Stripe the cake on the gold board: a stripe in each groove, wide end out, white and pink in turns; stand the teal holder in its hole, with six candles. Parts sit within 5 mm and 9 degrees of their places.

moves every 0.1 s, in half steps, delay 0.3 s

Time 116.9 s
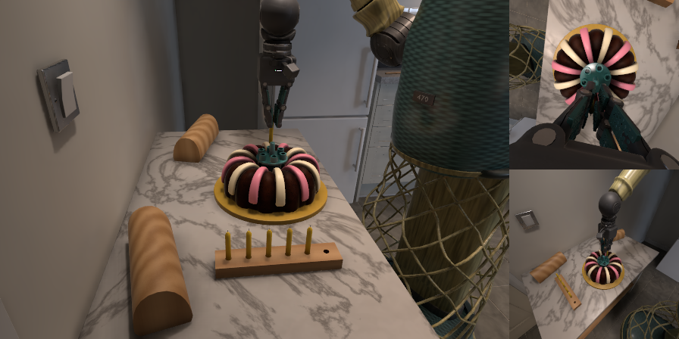C527 R513566446500600500401500489009e523434540

R500512500
R500512500
R500510500
R500508500
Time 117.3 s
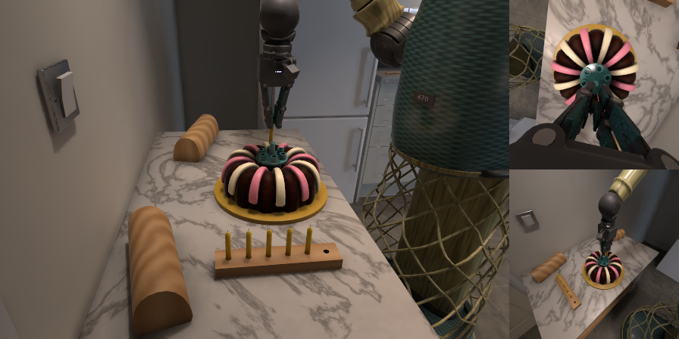C527 R512568446500600500401500489009e522434539

R500508500
hold
hold
hold
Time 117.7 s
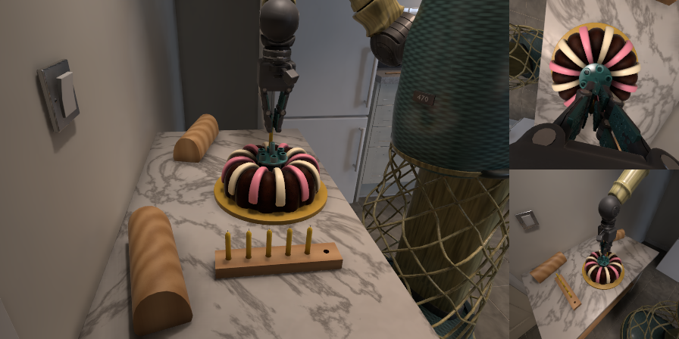C527 R512570446500600500401500489009e522435538

R500506500
R500512500
R501510497
R501506497500500500506
hold
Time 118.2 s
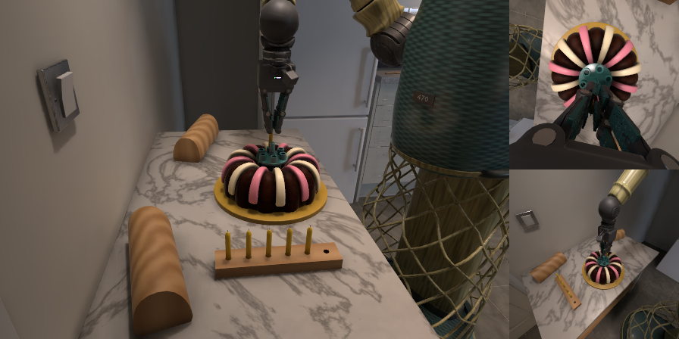C527 R512571446500600500401500489009e521435537

hold
R500500500
R500498500
R502486499
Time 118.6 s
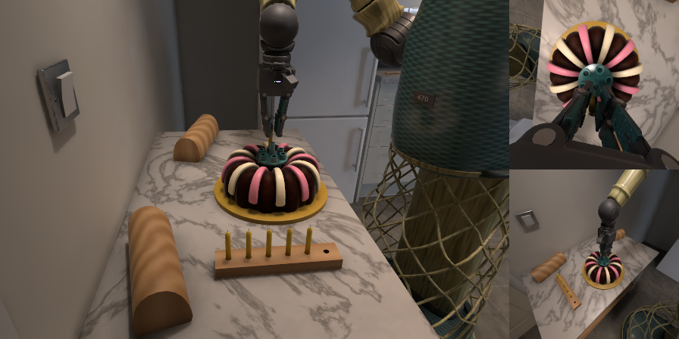C527 R512572446500600500401500489015e521435536

R502470499500500500507
R501444497e515490531
R503426489e519486532
R512442447e513486477
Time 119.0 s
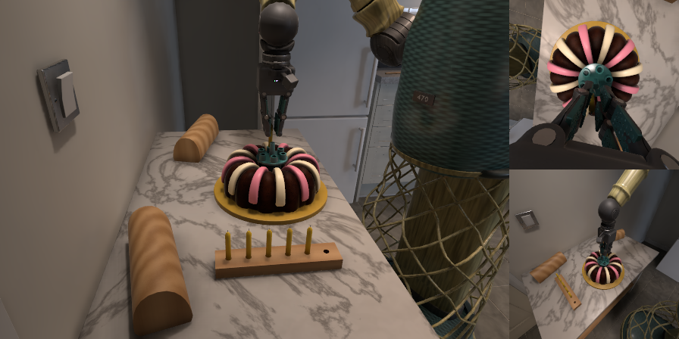C527 R512570446500600500401500489015e522434538

R523472404e504490417
R526492377e499498389
R528498375e500506386
R528500381e503510389
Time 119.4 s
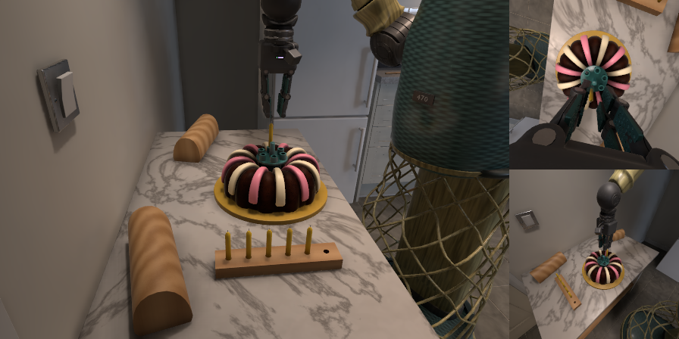C527 R514557439500600499401500489022e525431533

R526502384e506514392
R525508380e506520392
R527518379e508528392
R525534386e508536392
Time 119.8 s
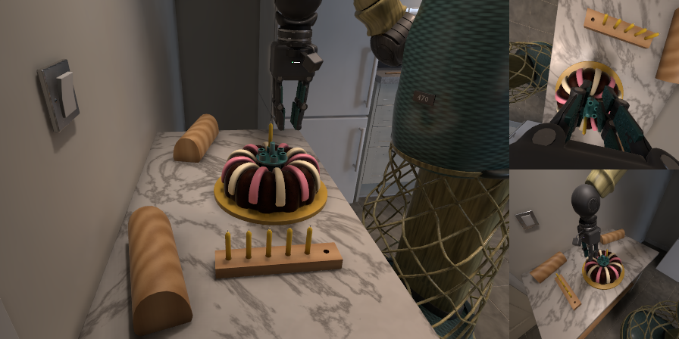C527 R520556412500600501401500489022e526433508

R522550396e506544392
R518572410e502550400
R516592427e497558410
R509598453
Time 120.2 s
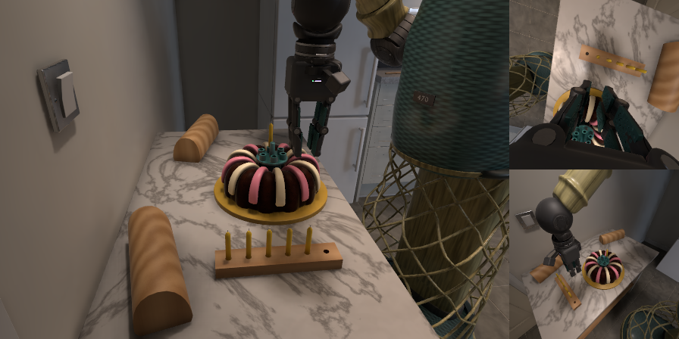C527 R525562386500600501401500489022e527441484

R502590476
R502566493
R500540500
R499518503
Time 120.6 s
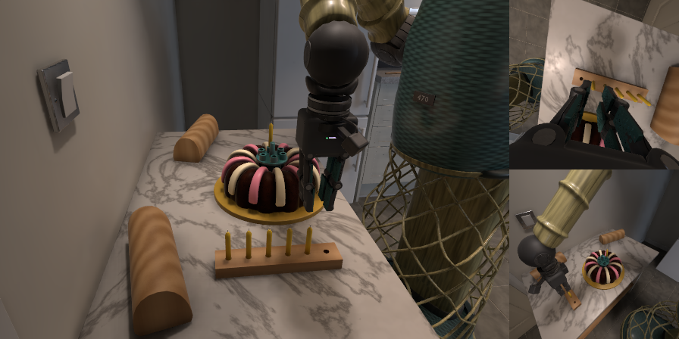C527 R528581372500600501401500489022e527453467

R500506500
hold
hold
R500512500
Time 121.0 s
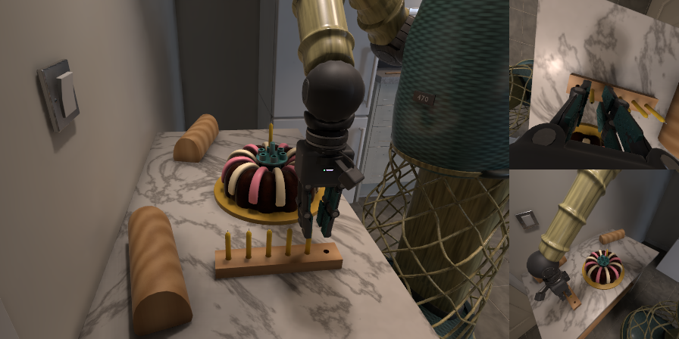C527 R528589372500600500401500489022e527455465

R500526500
R500530500
R498526501
R499518503e491514497
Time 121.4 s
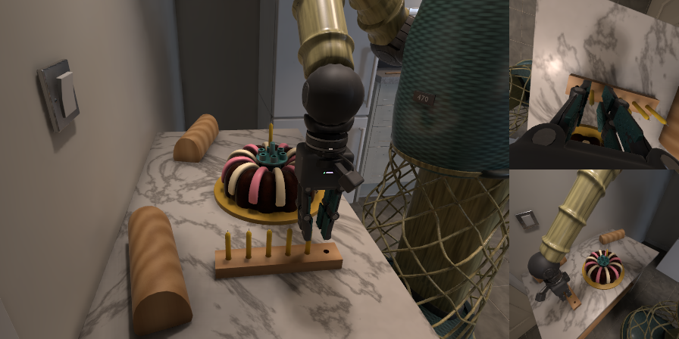C527 R528591372500600500401500489022e526456464

R501510502500500500486e492510501
R500504500e497504499
hold
hold
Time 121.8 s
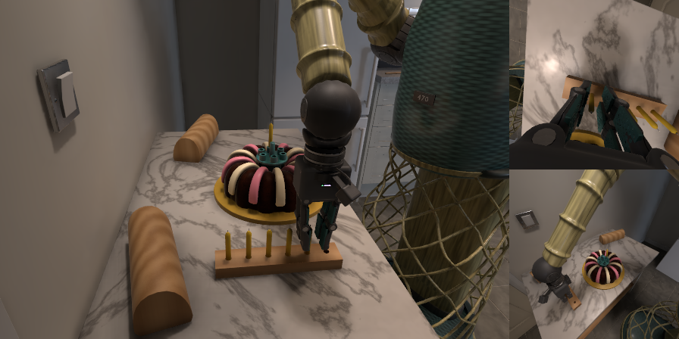C527 R528596372500600500401500489022e525459462

R500498500
R500488500500500500497
R500470500
R501442504
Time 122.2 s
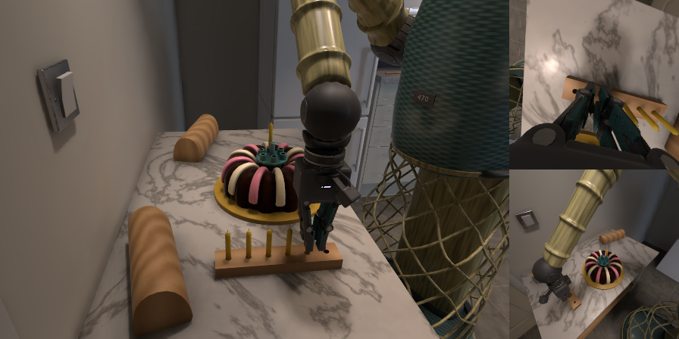C527 R528596372500600500401500489009e525459462

R501418510
R498404530e504446562
R493402555e500442582
R489418580e498442596
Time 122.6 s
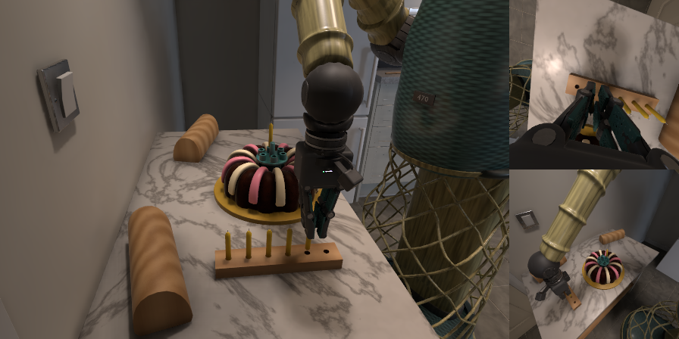C527 R528584373500600500401500489009e527452467

R489438599e495448603
R487462612e493456606
R485478619e493464606
R484492621e493472604
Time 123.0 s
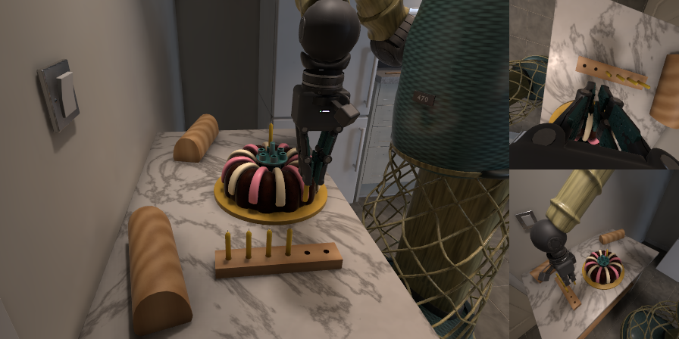C527 R526566389500600500401499489009e527440488

R484498621e493478604
R484502621e495484605
R486504621e499488604
R487506612e500492595
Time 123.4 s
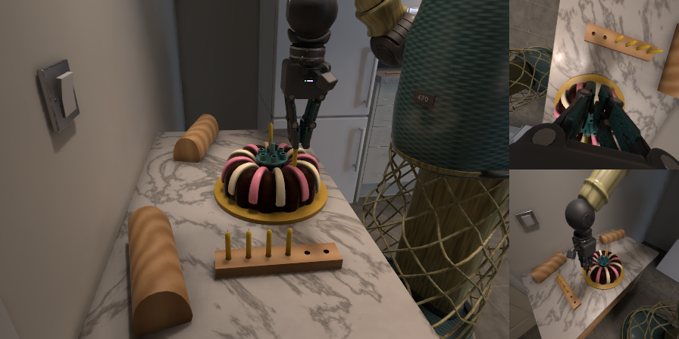C527 R522563415500600499401500489009e526433511

R489508594e501496580
R493514561
R496518531
R499512509
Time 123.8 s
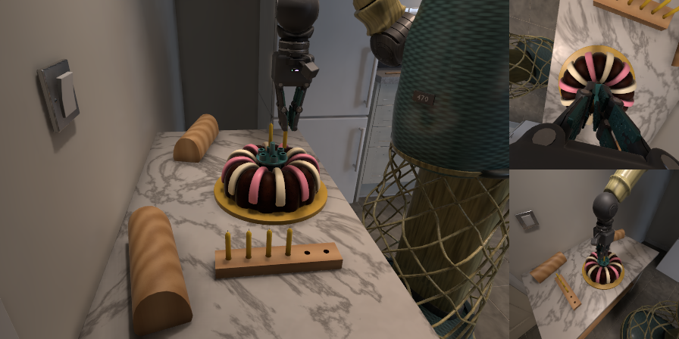C527 R520564439500600499401500489009e526431533

R501504502
hold
hold
R500506500
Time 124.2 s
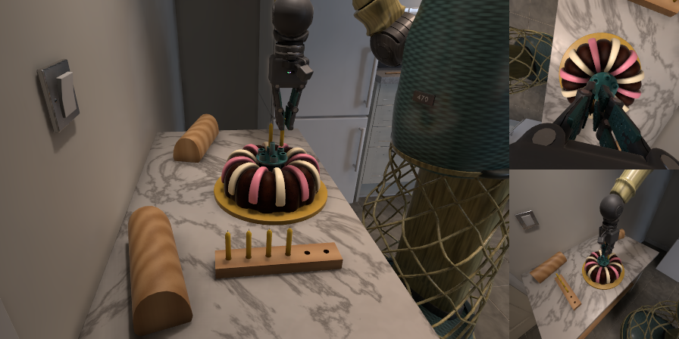C527 R519566443500600500401500488009e525431535

R498510501
R498510501
R500508500
R502508499
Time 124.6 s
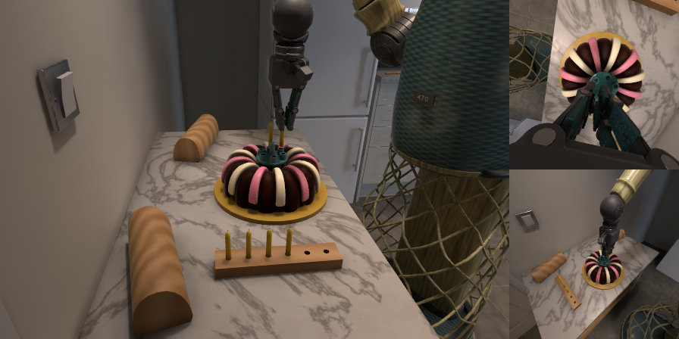C527 R519567443500600500401500489009e525431534

R502508499
hold
R500502500
hold
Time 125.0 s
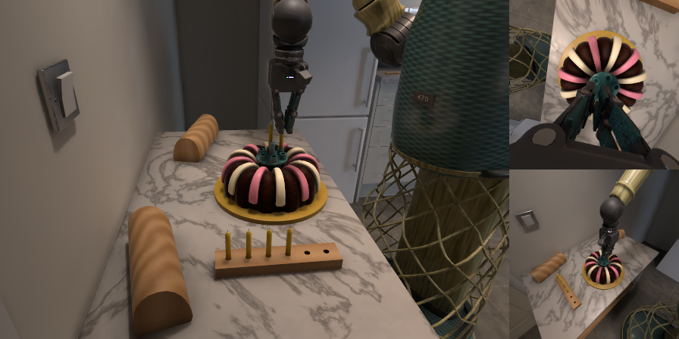C527 R519569443500600500401500488009e525432533

hold
R500506500
R500510500
R502510499
R502508499500500500506
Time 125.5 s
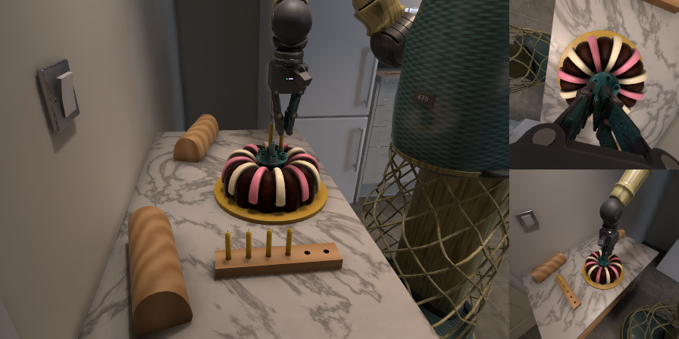C527 R519570443500600500401500488009e524432532

hold
hold
hold
R499498498
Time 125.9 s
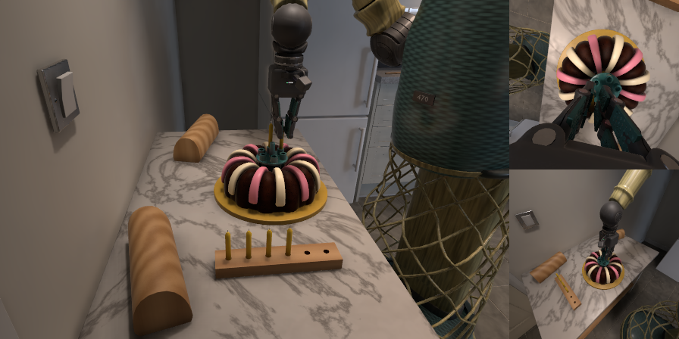C527 R519572443500600500401500488015e524432531

R499488498
R500474500500500500507
R501450496e512490530
R503438484e515490525
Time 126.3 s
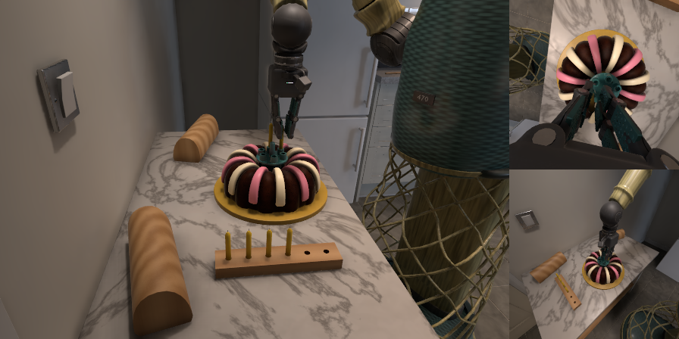C527 R519571443500600500401500488015e524432532

R502454444e506494475
R501480403e495502422
R500498382e491510398
R500500382e493516397
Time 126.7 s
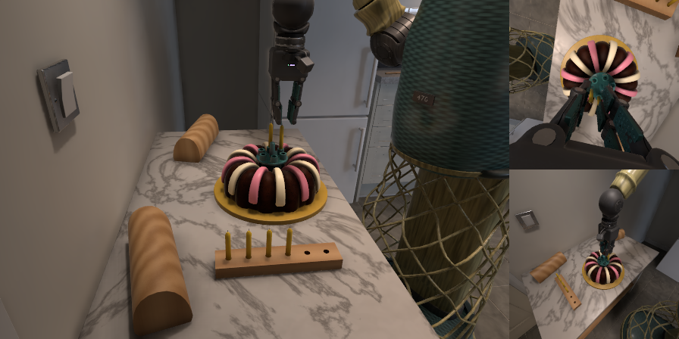C527 R519560438500600500401500488022e527430533

R500498386e494520401
R500500386e497524404
R499508384e499530403
R501518384e499536401
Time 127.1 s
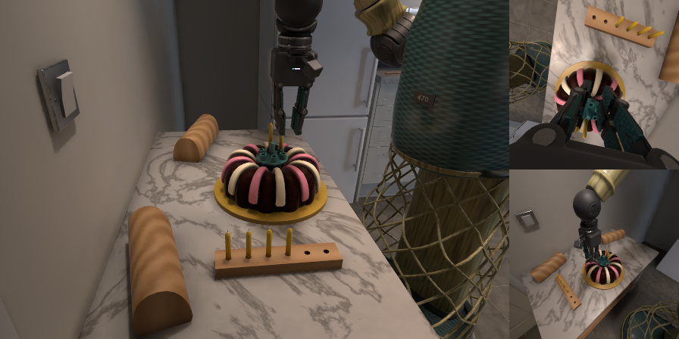C527 R519559412500600501401500488022e525433511

R501530390e499542401
R500546399e499548403
R500566411e495556409
R499584429e494560418
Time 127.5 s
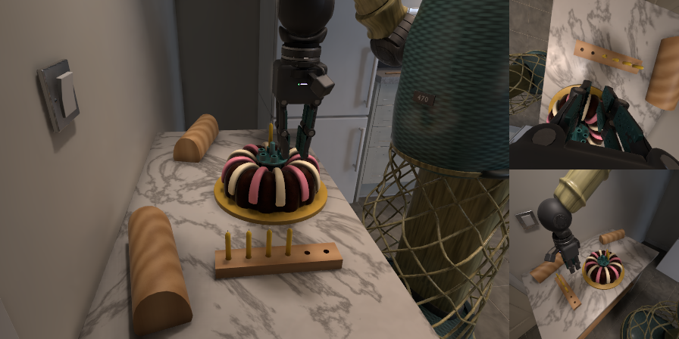C527 R518563388500600501401500488022e525441489

R499588454e492554437
R499580477
R500560494
R500536500
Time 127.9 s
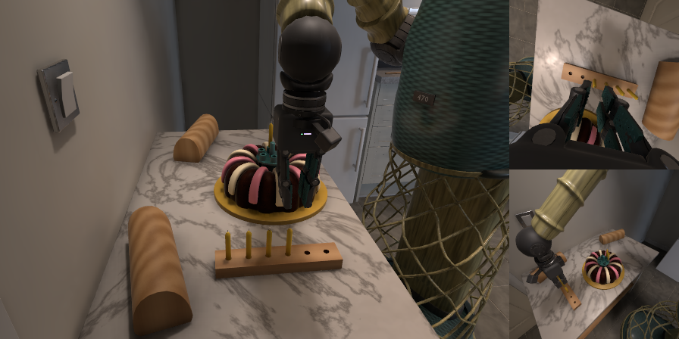C527 R518579372501600501401501489022e523454471

R500516500
hold
hold
hold
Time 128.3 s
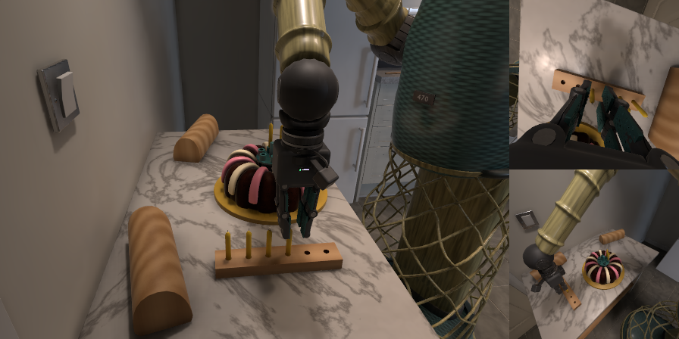C527 R518588371500600501401500489022e523458466

hold
hold
R501500502
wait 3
R500514500
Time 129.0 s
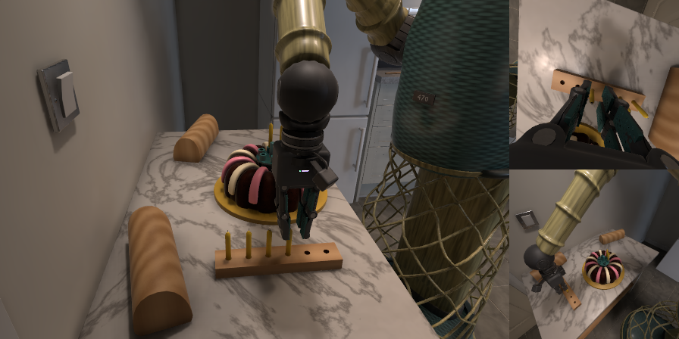C527 R518588371500600500401500489022e523458466

R500526500
R500530500
R500526500
R500518500
R500510500498500501486
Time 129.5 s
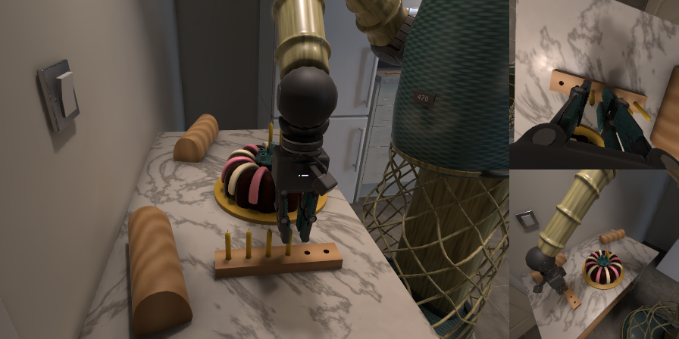C527 R518592371500600500401500489022e522460465

R500504500
R500502500500500500500
hold
R500498500
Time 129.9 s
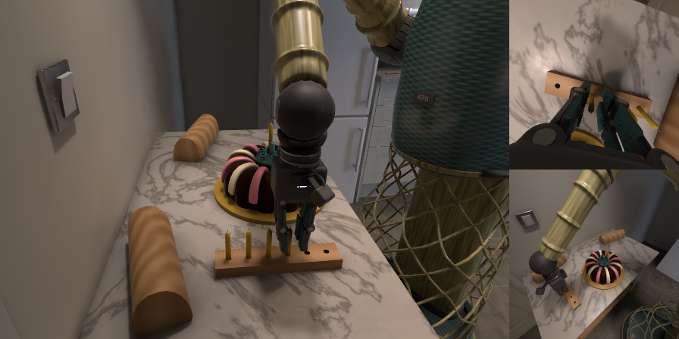C527 R518596371500600500401500489012e522462464

R500488500
R500472500e498490513
R501448502e501478523
R500426506e506464532
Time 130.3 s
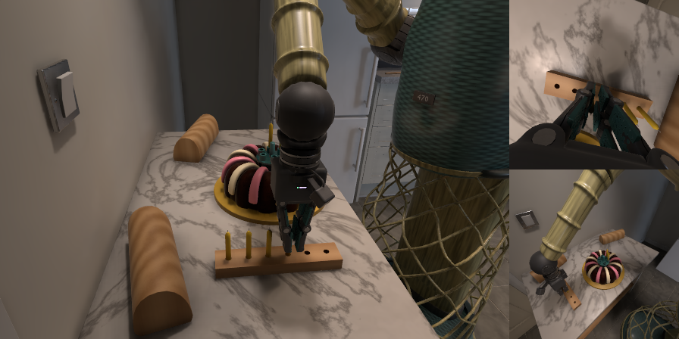C527 R518596371500600500401500489009e522461464

R498408520e509450546
R497400535e508444561
R491406556e503444577
R486420577e500446589
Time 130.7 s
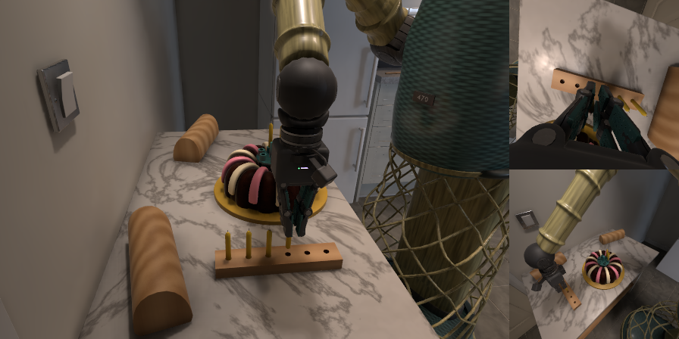C527 R518583372500600500401500489009e523453471

R483442594e496452596
R482460605e494462601
R483478611e492470602
R481490614e493476599
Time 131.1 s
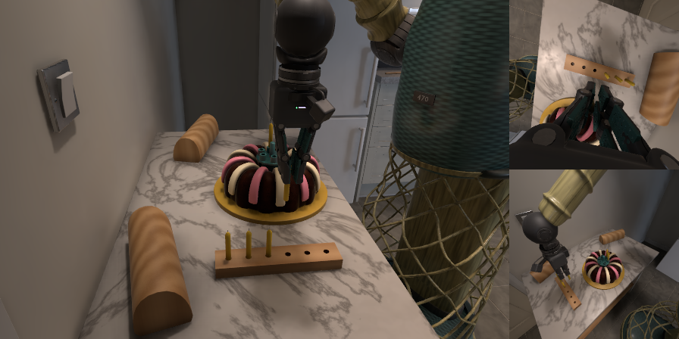C527 R516563386500600499401500489009e524441491

R481496614e493482599
R479500615e495488599
R479502615e498492600
R481506612e499496597
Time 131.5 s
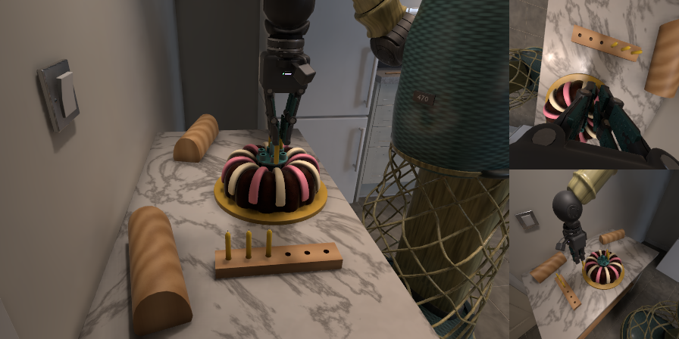C527 R512559410500600499401500488009e522435514

R484518596e499502578
R489528573e496506552
R494532540e492508520
R497526511e492506496
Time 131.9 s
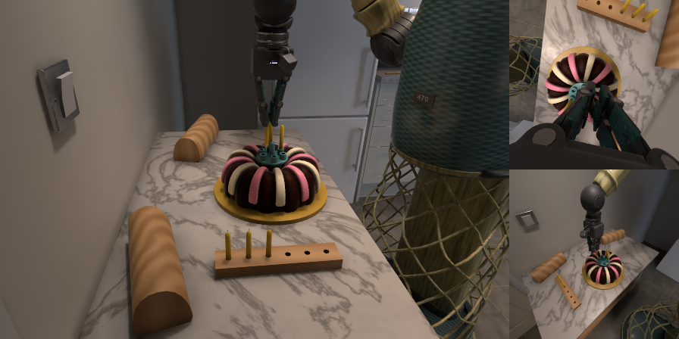C527 R508560434500600499401500488009e522434535

R500516500e496504489
Re500502494
hold
hold
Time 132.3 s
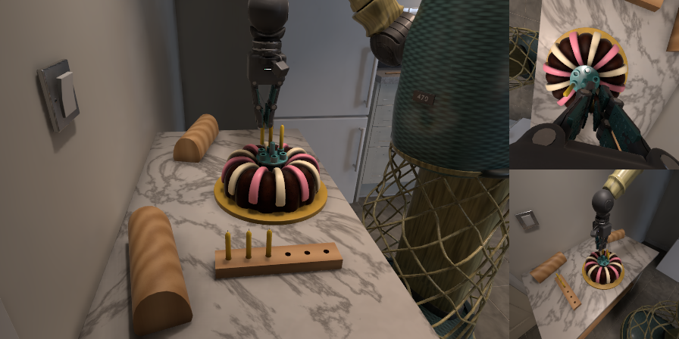C527 R507566442500600499401500488009e521436537

R500506500
R502512499
R502512499
R500510500
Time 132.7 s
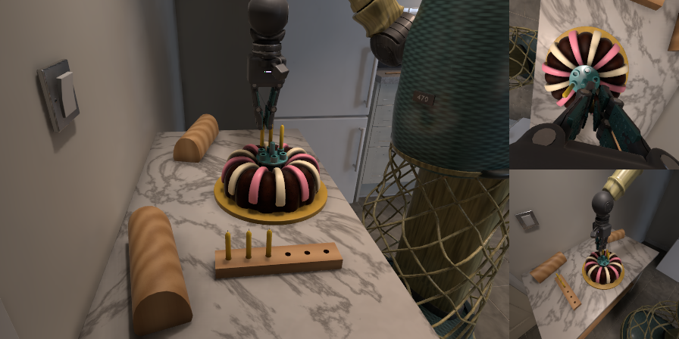C527 R507566442500600500401500489009e521436537

R500510500
R500508500
hold
hold
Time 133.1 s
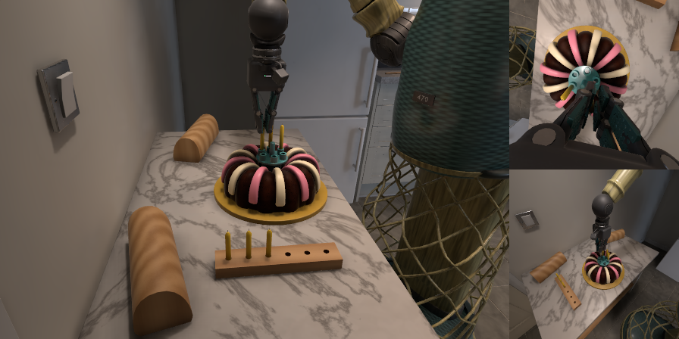C527 R507569442500600500401500488009e520436536

hold
R499506498
R499512498
R502512499
R502508499500500500506
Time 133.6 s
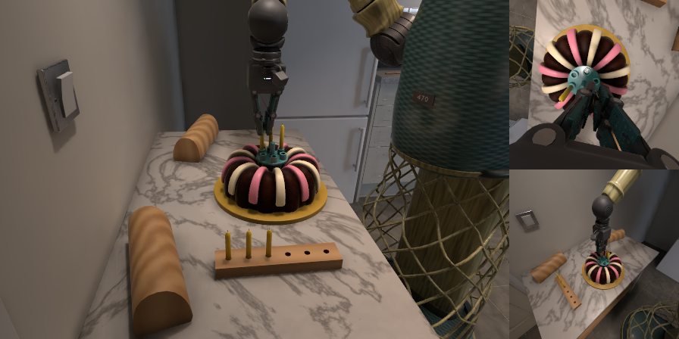C527 R507570442500600500401500488009e520437535

hold
R500500500
hold
hold
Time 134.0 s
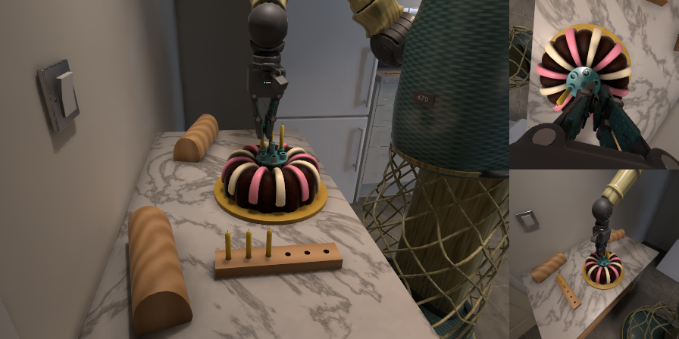C527 R507572442500600500401500488009e519437533

hold
hold
hold
R500498500
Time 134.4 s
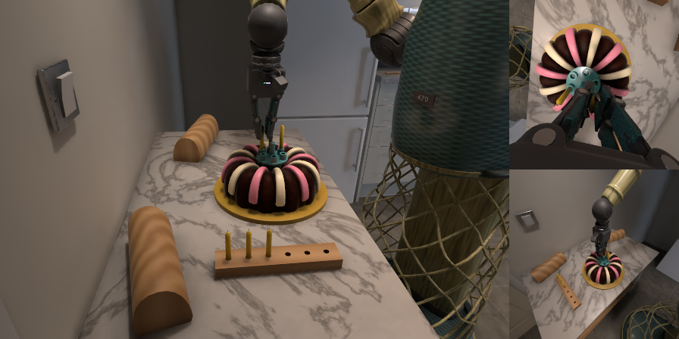C527 R507572442500600500401500488015e519437533

R500488500
R502474499500500500507e506494513
R503452495e511488521
R501438485e516486516
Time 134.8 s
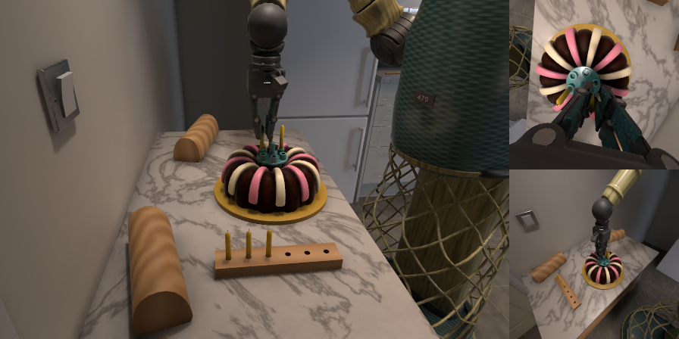C527 R507572442500600500401500488015e519437534

R502454444e509492470
R506480403e498502418
R505496382e493510397
R505500382e495514396
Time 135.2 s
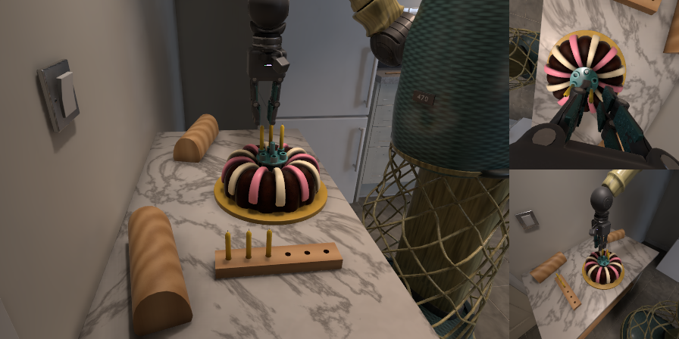C527 R507560437500600499401500488022e522434534

R506498386e495520398
R506500386e498524399
R505508384e500528399
R505518384e502534400
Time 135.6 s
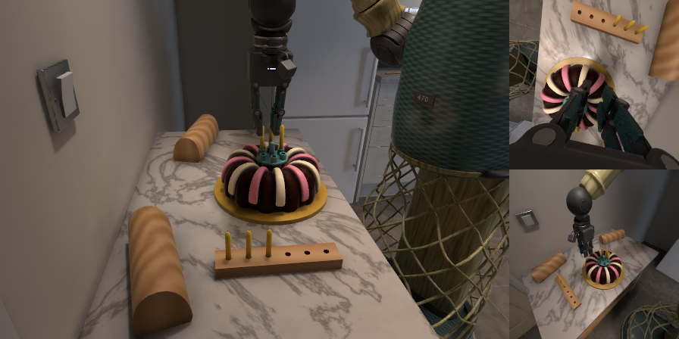C527 R508559412500600500401500488022e521437512

R503530389e500542401
R504544398e499550403
R502566413e497556410
R502586430e494560420
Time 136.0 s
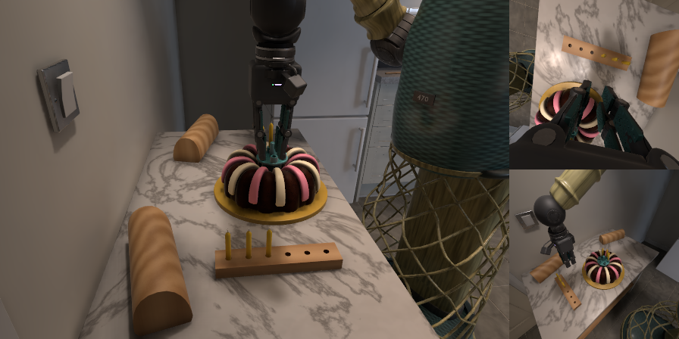C527 R508563386500600501401501488022e521445489

R502588455e492554439
R501580478e492544458
R500558494e494530477
R499534498e496518487
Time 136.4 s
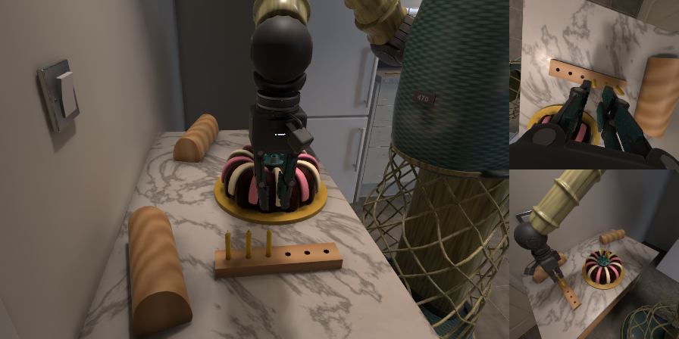C527 R509579371501600501401501489022e520457472

R500516500
hold
hold
hold
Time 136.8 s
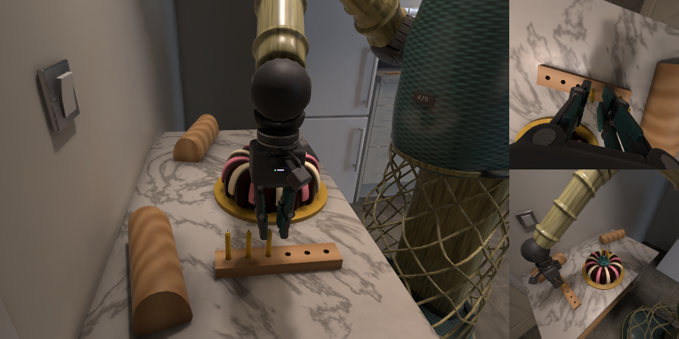C527 R509588370500600500401500489022e519462468

R498514501
R498528501
R500530500
R500524500
R500518500
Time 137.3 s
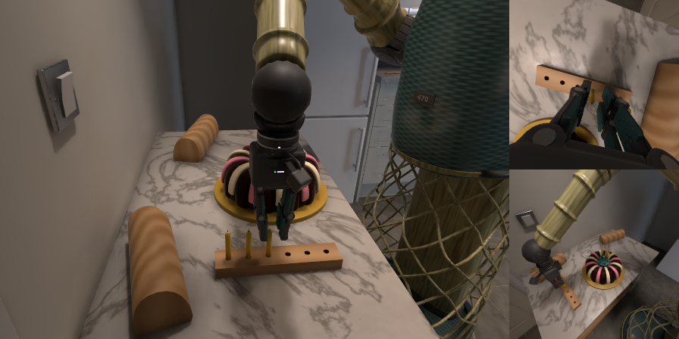C527 R509591370500600500401500489022e519464467

R500512500500500500485
hold
hold
hold
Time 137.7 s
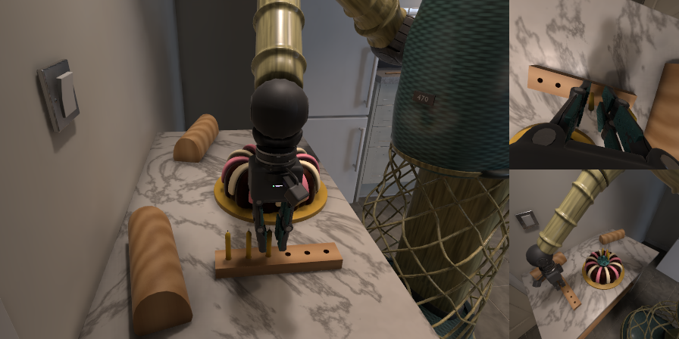C527 R509595370500600500401500489022e518465466

R502498499
R502488499
R500472500
R501446504e503474522
